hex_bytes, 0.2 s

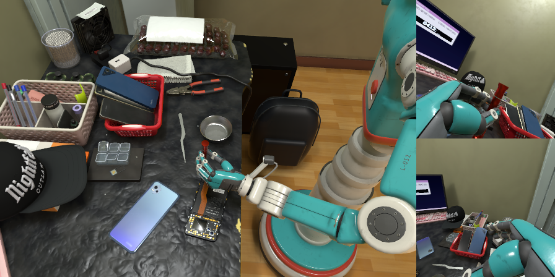R 65 287 687, -17 61 -77, -98 -5 17, 63, tips 10 -8 81, 14 69 82, 3 70 83, -8 70 80, -19 69 68. L 7 527 358, -53 -3 85, 81 28 51, 6, tips 12 -25 81, 13 -42 84, 2 -40 83, -9 -39 81, -14 -26 40. Camera 632, 2 80 60, 100 -2 0

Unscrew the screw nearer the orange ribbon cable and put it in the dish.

8008048028008008000008008008008008008008008008008008008008008008007DE7F67EC52C8C47EBFFF800800800800800800800800800800800800800800800
